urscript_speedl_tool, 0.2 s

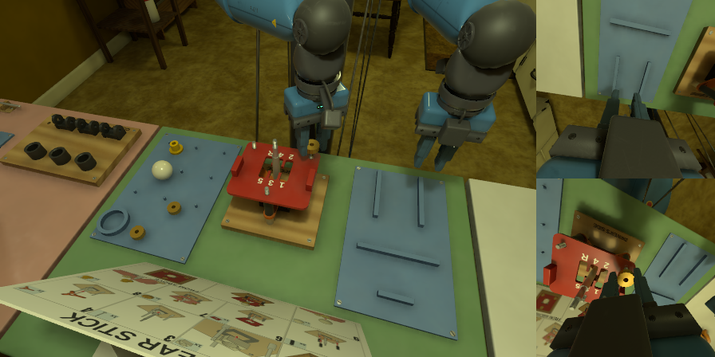R 61 407 411, 0 100 0, 95 0 31, 29. L 267 411 365, 0 100 0, -96 0 29, 24. Base. Camera 558, -4 77 63, 100 6 0

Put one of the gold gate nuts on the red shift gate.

speedl(in_tool([0.002, 0.004, 0.020, 0.00, 0.00, 0.00]), a=5) # right
rq_move(202) # right
speedl(in_tool([0.000, 0.000, 0.000, 0.00, 0.00, 0.00]), a=5) # left
rq_move(191) # left
set_base([0.000, 0.000, 0.00])
